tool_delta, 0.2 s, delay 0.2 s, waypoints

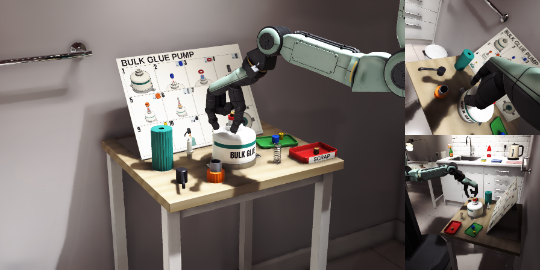R 53 477 1397, -1 100 0, -86 -1 51, 18, tips 20 30 149, 20 82 150, 8 53 90, -14 49 79. Camera 607, 0 34 94, 100 1 0

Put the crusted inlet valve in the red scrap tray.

R480504488500500498498t500501500i500499500m500500499r500500499
